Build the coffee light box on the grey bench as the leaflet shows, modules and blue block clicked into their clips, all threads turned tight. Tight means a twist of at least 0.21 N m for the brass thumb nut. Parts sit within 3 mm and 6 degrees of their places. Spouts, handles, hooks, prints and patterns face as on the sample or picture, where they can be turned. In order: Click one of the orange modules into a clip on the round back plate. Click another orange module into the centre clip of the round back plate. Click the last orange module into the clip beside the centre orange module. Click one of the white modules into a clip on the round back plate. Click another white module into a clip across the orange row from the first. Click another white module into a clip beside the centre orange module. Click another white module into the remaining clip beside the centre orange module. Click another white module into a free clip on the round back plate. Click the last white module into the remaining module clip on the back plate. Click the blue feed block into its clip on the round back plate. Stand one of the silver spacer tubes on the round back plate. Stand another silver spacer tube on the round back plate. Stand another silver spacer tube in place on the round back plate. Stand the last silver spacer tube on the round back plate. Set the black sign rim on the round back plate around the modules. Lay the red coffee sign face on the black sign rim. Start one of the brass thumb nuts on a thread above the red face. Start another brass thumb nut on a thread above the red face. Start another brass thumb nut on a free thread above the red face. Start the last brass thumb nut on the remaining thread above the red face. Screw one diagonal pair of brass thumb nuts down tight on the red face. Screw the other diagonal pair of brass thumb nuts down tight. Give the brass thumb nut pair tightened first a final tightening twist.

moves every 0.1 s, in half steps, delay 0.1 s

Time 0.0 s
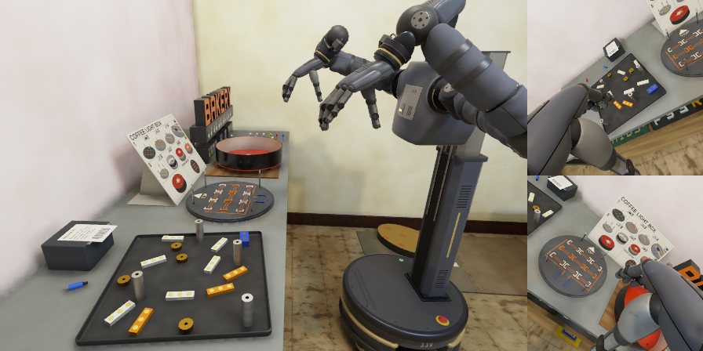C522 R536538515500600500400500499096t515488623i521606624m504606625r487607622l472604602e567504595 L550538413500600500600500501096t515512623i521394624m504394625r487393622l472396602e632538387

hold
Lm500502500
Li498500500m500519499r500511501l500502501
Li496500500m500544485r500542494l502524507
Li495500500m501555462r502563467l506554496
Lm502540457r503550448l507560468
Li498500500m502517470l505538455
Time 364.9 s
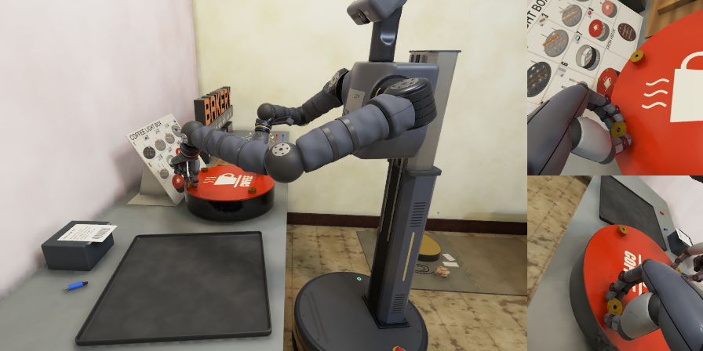C522 R499603517499600498464498407017t511529624i524558624m508565625r490543556l478542551e547571607 L441603482499600501550502413017t521470624i523437625m505439624r490457556l478459551e514561412

Rt500499500i500503500m500501500 Lt499502500i500498500m500498500e497492500
Rt501498500i500504500m500503500 Lt498503500i500497500m500497500
R497498500t501497500i500504500m500504500 Lt498503500i500496500m500496500
Ri500503501 Li500498500
Rm500501500 Lt499501499
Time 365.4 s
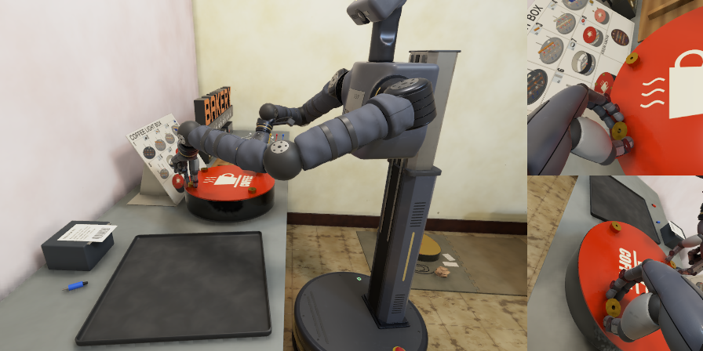C522 R498603517499600498459498409026t511525624i524563624m508568625r490543556l478542551e548571607 L440603483499600502545502411025t521475625i524433625m505436624r490457556l478459551e513560413

Rt501499500i500502501m500499500r500499502l500499502 Lr500501501l500501501
Rt502500500i500503500m499499500r500499504l500499503 Lt497500500i500499500m501499501r500502503l500501504
Rt503500500i500503500r500497505l501498506 Lt496500501m501498501r500502507l500501503
Ri500503500r500499506l500499503 Lt496500500l501501506
Rt502501500r500500504 Lt497500500r500501503
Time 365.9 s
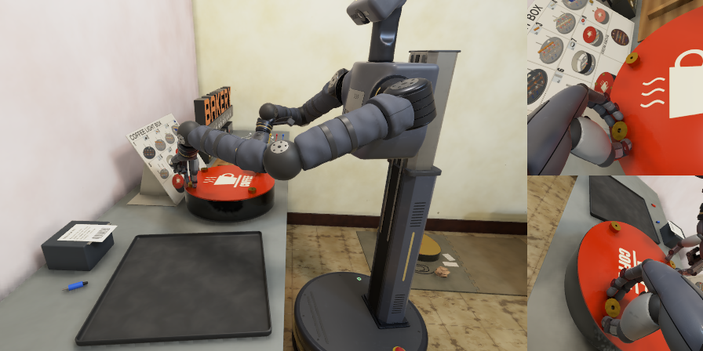C522 R498603517499600498459498409029t513524624i524567625m507569625r490540561l479540555e548571607 L440603483499600502545502411029t518476625i524431625m506432625r490459561l478460555e513560413

R500500500500498500500r500501503l500500502 L500500500500498500500r500500502l501501504
R500500500500472500500r500500502 L500500500500472500500t499500500m500499500r500500502l500500502
R500500500500440500500r500500502 L500500497500438500500l500500501
R501500498500424500500l500500502 L500500497500424500500r500500502
R501500498500420500500t500502500i500499500m500497500r500500501l501499502 L500502500501422498500t500498500i500502500m500502500
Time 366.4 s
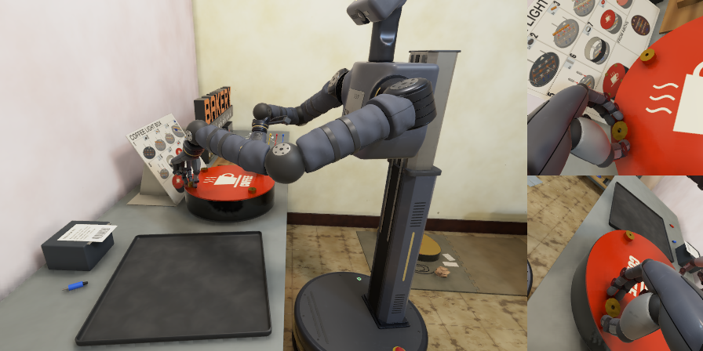C522 R498603517500600498488498401029t515525624i524569625m507569625r490541565l478540558e545570606 L440603482499600501570501429029t515476624i524431625m506431625r490459565l479461559e514560410

R500500500500414500500t501500500i500496500m500495500 L502502501501414498500t500495500i500505500m500505500
R499500502500408500500t500501500m500495500 L500500500500408500500
R500498500500436500500t499501500i500496500m500495500 L500498500499434502500t500496500i500505500m500505500
R500500500500474500500t499501500i500496500m500496500 L500498500i500501499m500501499
L500498500500494500500t502485496i499505498m500505498r500500498l500500498
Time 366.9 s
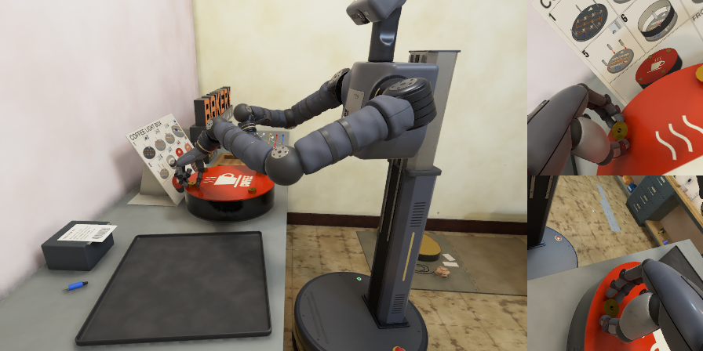C522 R498603517501600498554498416025t516524625i524564625m507563626r490541566l479539559e531572596 L440603482498600501599502489022t514474625i524436625m506437625r490459566l479461559e514563414

R500500500503502500500t500510498i499498499m499496498r500500499 L499500502500500500500t503475492i498510497m500509496r500500497
R500500500503522500500t502521494i499494498m499492496r500500497l500500498 L499500502500520500500t504472489i498512496m500510495l501500497
R500500500500544500500t503530489i498490496m499487493 L499498502500546500500t505472490i498514496m500511496r500500497
R501500498497554500500t503528490r500500497l501500497 L499498502500554500500r500500497l501499498e500488474
R500500497499552502500t505528491i498490497m499486494r500500497 L499498504501554498500t502472489m499509496l500500498
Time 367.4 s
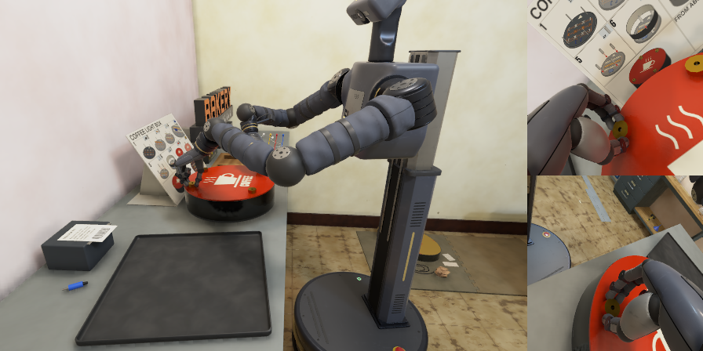C522 R499603518501600499535498406019t513527624i523560624m506562625r490540563l479539557e534572598 L440603482498600500595502469018t517471624i523437625m506441624r490460562l479461556e515563412

R500498497500552500500t508528490l501501497 L501498506501554498500t499472489m499508496r500500497l500500498
R498498499500552500500t510528490r500500497 L501498506502552501500
R501500498500548500500t512528490l500500498 L502498507502548501500t495473489i499517494m500506497r500499497l500499498
R501500498499544502500t511524492i498492497m500489495r500500498l500500498 L502498507503546500500t495477492i499515495m500504498r500500498l500500498
R500498500499528502500t506510498i499497499m500495498r500501500l500500499 L502498507501532498500t496490497i500507498m500502499r499500500l501500500
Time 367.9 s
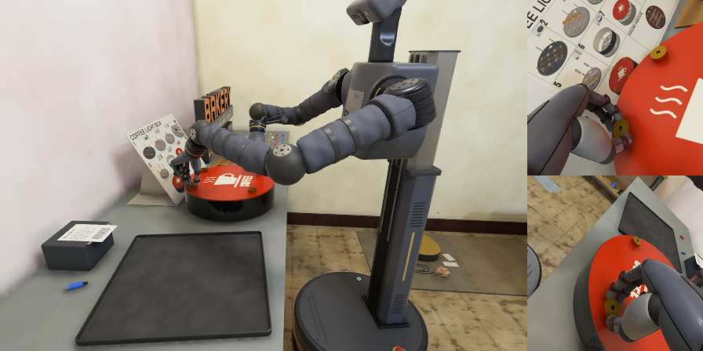C522 R498603517500600499489499401018t507528623i523559624m505561625r490540559l479539554e542570605 L440603482499600501572501430016t522470624i523435626m505443623r491459558l479460553e514561408

Rt503499500i500501500m499500500r500500501l500500501 Lt499501500i499500500m500499500r500500502l500500501
R500500500500504500500t503498500i500503500m500501500 Lt498503500i499499500m501497500
Rt503497500i500504500m500502499 Lt498503500i499498500m500495501r500500501l500500501
Rt503497500i500504500m500504499 L503498505502502501500t498503500i499496500m500495501
Rt502497500m500503500 Lt499503500
